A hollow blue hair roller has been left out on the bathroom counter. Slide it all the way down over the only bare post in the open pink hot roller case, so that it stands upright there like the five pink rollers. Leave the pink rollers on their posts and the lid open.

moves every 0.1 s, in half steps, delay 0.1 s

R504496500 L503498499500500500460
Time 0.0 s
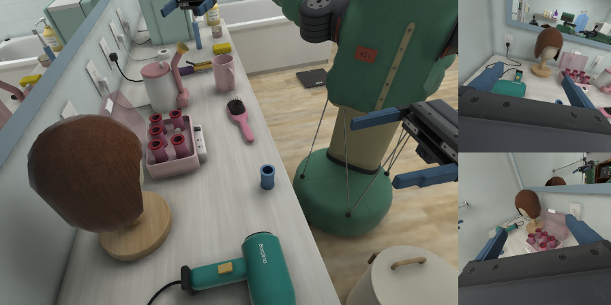C546 R460557442462507408408505538110e518561613 L546573313401507487487501599110e660678321

L499504509502500497500
L493512519504498490500
R502498501 L484522535503496483500
L474534550506494475500
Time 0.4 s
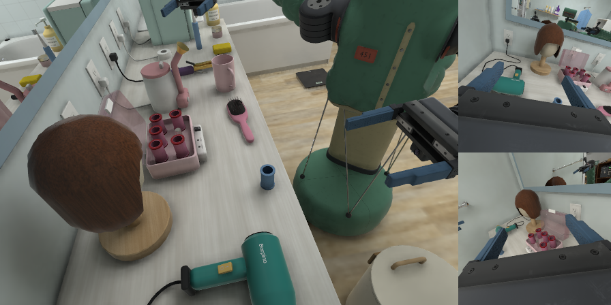C546 R460557442462507408408505538110e518561613 L544575316402513486486500599110e659678320

L471540559507494469500
L469544563506494466500
L469546566508492465500
L469546566509492466500e431472493
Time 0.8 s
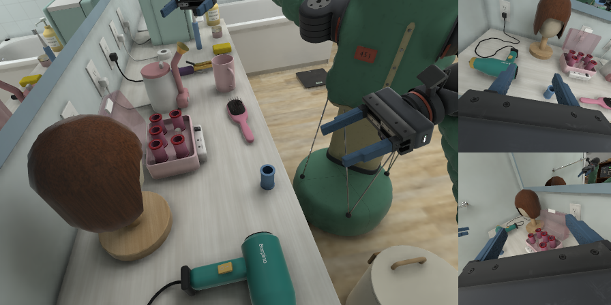C546 R460557442462507408408505538110e518561613 L537585329408535482481499598070e652672317

L468548567509494466500e432466492
L468548565509494466500e464436464
L469550558508494465500e487404441
L469554554508494465500e488394439
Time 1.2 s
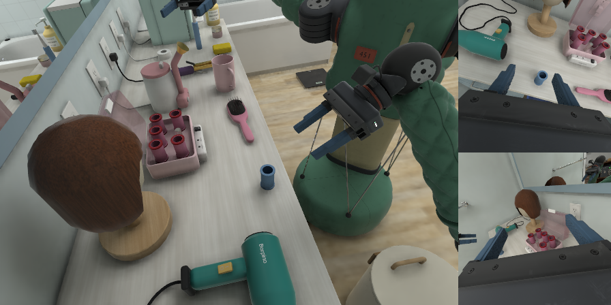C546 R460557442462507408408505538110e518561613 L529596343421558480475498597070e640663312

R504496500 L469562547509492466500e485400448
L470564538510494469500e482412461
L476558520508496472500e487428471
L482546506506496478500e496442476
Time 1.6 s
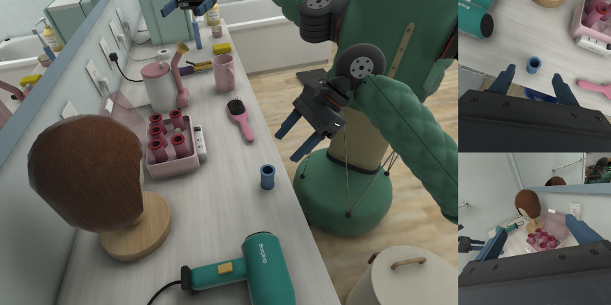C546 R460557442462507408408505538110e518561613 L522610352439577480469500595070e637642301

L491526499506498487500e499462486
L500508500e500490496
hold
hold
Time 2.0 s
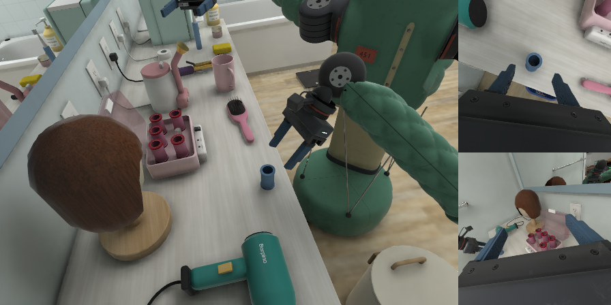C546 R460557442462507408408505538110e518561613 L520615352446582482468500595070e637633298

hold
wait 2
L504494500
hold
hold
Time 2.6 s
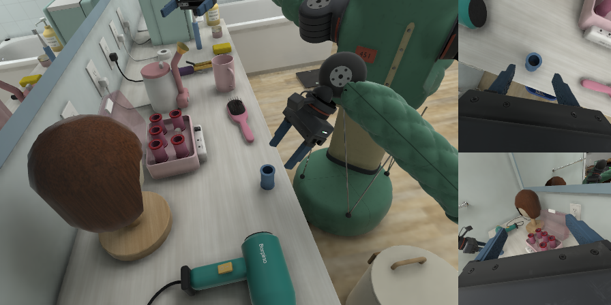C546 R460557442462507408408505538110e518561613 L520615352446582482468500595070e637633298

L501500498
L493512496
L483528490
L473542486
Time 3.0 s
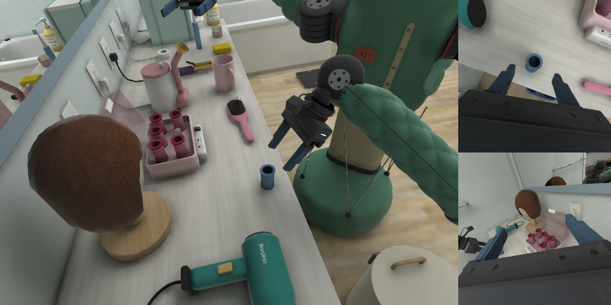C546 R460557442462507408408505538110e518561613 L518617351446582482468500595070e637634298

L467550485497498501500
L471544489
L481532493500500500500
L490516496
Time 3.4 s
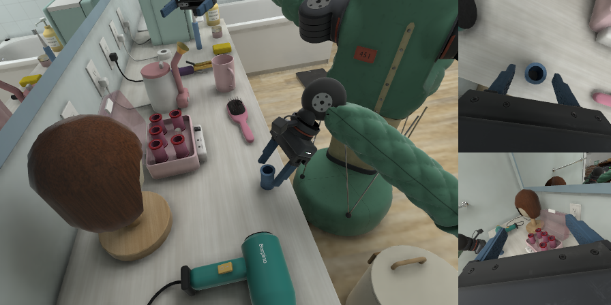C546 R460557442462507408408505538110e518561613 L512627348446582481467501594070e637638300

hold
hold
L502496501500500500460
L503498499500500500460
L503498499499500502460
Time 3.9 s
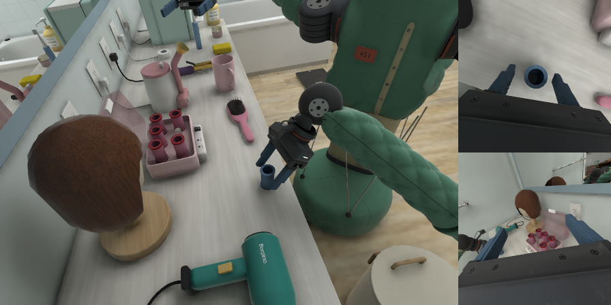C546 R460557442462507408408505538110e518561613 L511629348446582481467500594067e637639300

L502496501499500502460
L502496501500500500490
L503496502500500500490
L504496500500500500490
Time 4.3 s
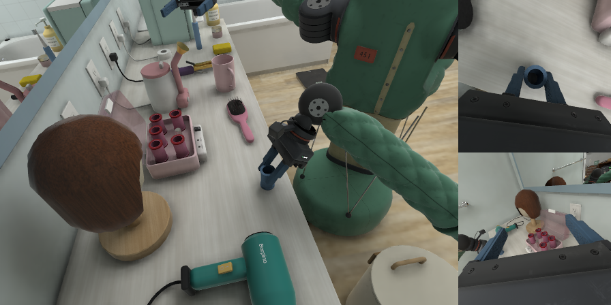C546 R460557442462507408408505538110e518561613 L511629348446582481467501594037e637639300

L503498499
hold
hold
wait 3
L502478501
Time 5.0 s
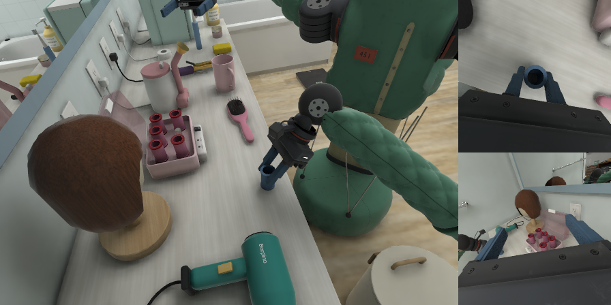C546 R460557442462507408408505538110e518561613 L511629348446582481467501594037e637639300

L501458503
L497434505
L490416508500502500500
L483408513500504500500
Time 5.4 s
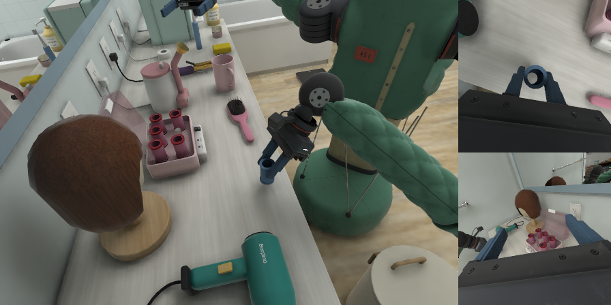C546 R460557442462507408408505538110e518561613 L510621348446582481467500594037e633635300

L474408519500506500500
L458420531500506500500
L440436541502508501500
L427458551499508502500
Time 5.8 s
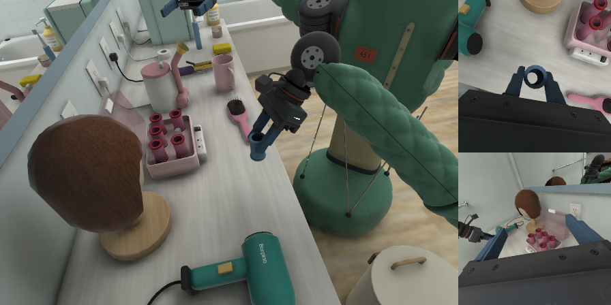C546 R460557442462507408408505538110e518561613 L503602353446582483471500596037e621623300

L420478554499508502500
L419490556501508503500e419490544
L416494557501508503500e419492549
L420498554499506502500e424488547
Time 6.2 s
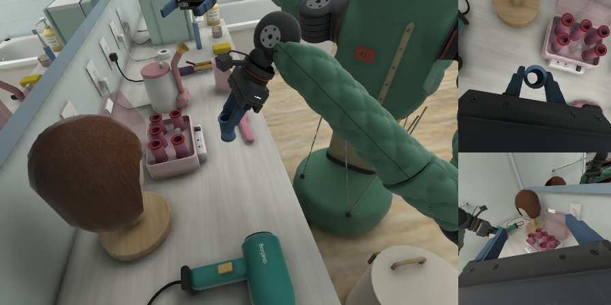C546 R460557442462507408408505538110e518561613 L485597364445582487477500597037e603616308

L419498556500506500500e425486550
L419498556501508503500
L419500556501508503500
L424508552499506502500
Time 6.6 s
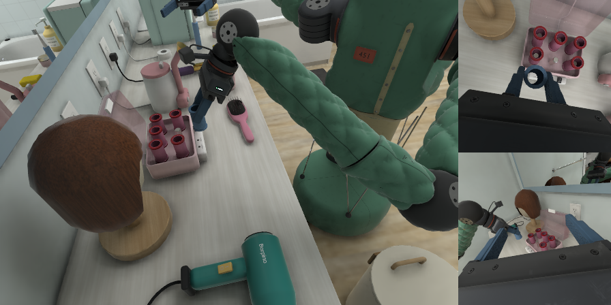C546 R460557442462507408408505538110e518561613 L467597376444582490482500598037e587613318

L431514547499504502500
R504496500 L448518536
L469518521
L488512509
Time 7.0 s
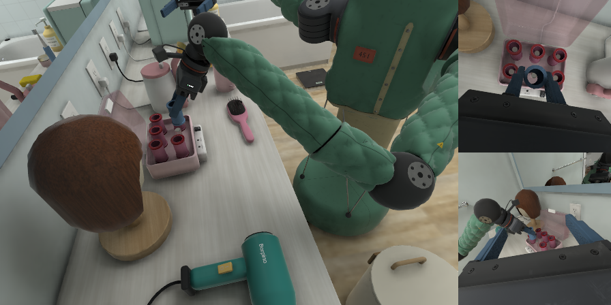C546 R460557442462507408408505538110e518561613 L451600386444582491485500599037e576610327

L499502502
hold
hold
L503508499
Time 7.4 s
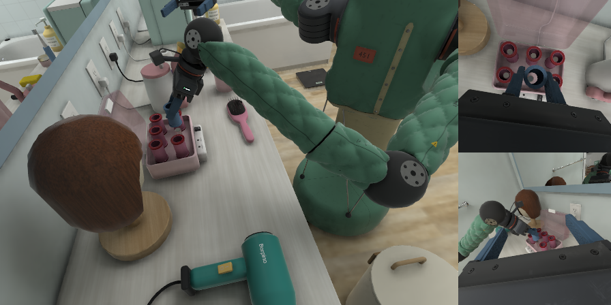C546 R460557442462507408408505538110e518561613 L449602387443582491485500599037e575611329

L504520498e500524507
L504530498
L504534498
L503536499
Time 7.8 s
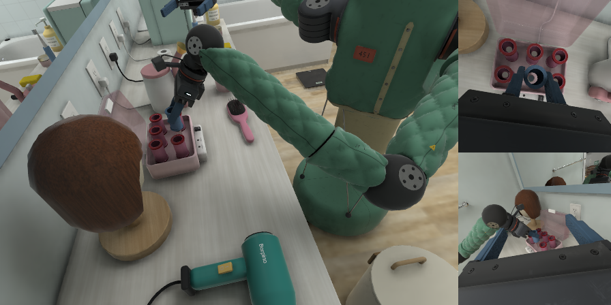C546 R460557442462507408408505538110e518561613 L449607387443582491485500599037e576615329

L503540502
L503536502
L503528499
L503520499
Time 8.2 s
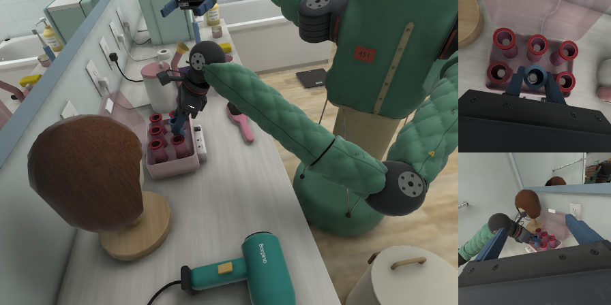C546 R460557442462507408408505538110e518561613 L449616387443582491485500599037e578620328

L503512502
L503504502
hold
hold
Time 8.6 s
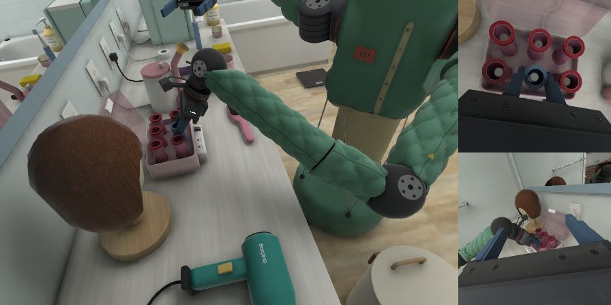C546 R460557442462507408408505538110e518561613 L450619387443582491485500599037e579622328

L502500501501500498510
L502500501501500498508
hold
hold
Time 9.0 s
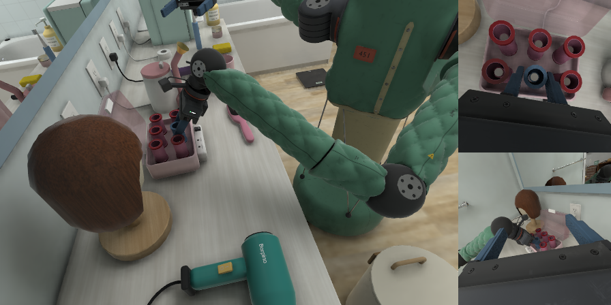C546 R460557442462507408408505538110e518562613 L449619387444582492485500599046e579622328

L506488501
L513472501
L520456503
L526440504
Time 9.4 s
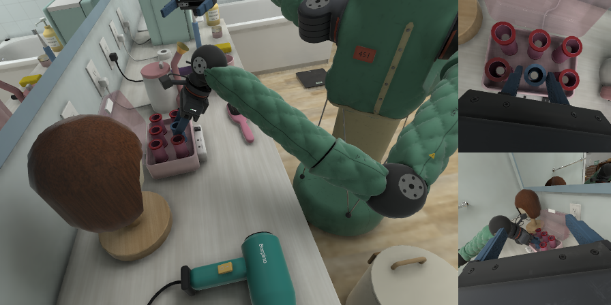C546 R460557442462507408408505538110e518561613 L451616387444582492485500599045e579621328

L530430504
L535422505e492468498
L537424504500500500540e495472497
L537424504500500500540
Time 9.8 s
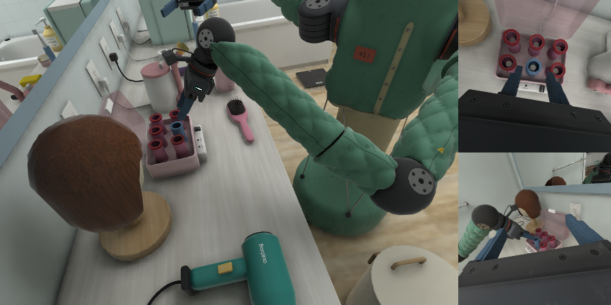C546 R460557442462507408408505538110e518561613 L457601388443582492485500599045e579614326

L533430504500500500540
L526446504500500500540
L517466503500500500540
L509484501500500500540
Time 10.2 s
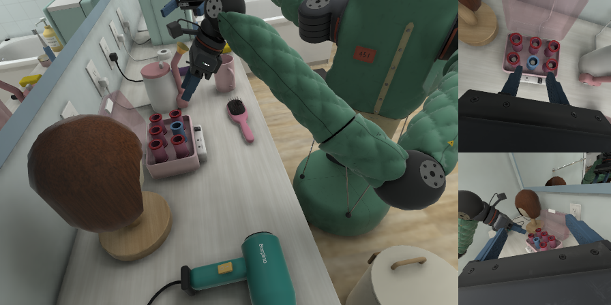C546 R460557442462507408408505538110e518561613 L463588389443582492485500599045e578607324

L504494500500500500540
L504496500500500500540
L503496502500500500525
hold
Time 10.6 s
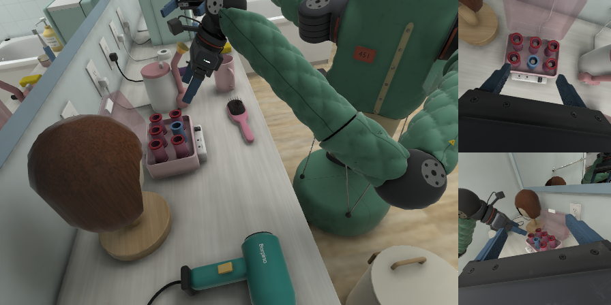C546 R460557442462507408408505538110e518561613 L464588389443582492485500599098e578606324

hold
L503498499
hold
hold
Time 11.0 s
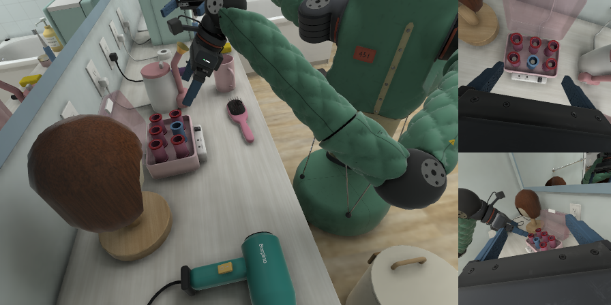C546 R460557442462507408408505538110e518561613 L464588389443582492485500599110e578606324

hold
hold
hold
hold
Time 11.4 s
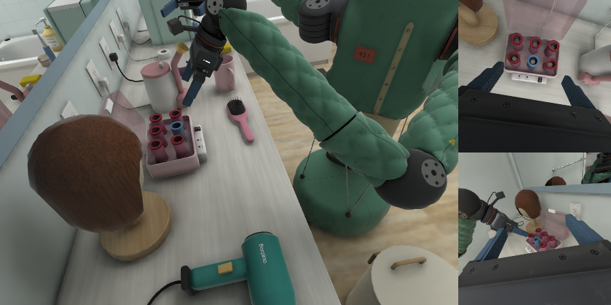C546 R460557442462507408408505538110e518561613 L464588389443582492485500599110e578606324

done
